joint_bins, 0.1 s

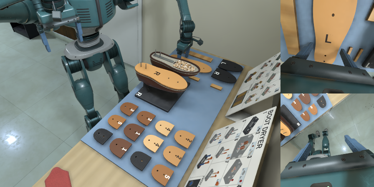R joints 125 58 -91 121 -59 105 -114, 329 -226 389, 0 0 -100, 0 -100 0, 110. L joints 80 91 -113 113 -104 60 -137, 306 442 37, 1 0 -100, 29 -96 0, 89. Torso joints 432. Base. Camera 1035 -387 786, -59 41 -70, 57 82 0

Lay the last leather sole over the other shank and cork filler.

128 128 128 128 128 128 128 255 127 128 127 128 127 127 128 207 128 128 128 128
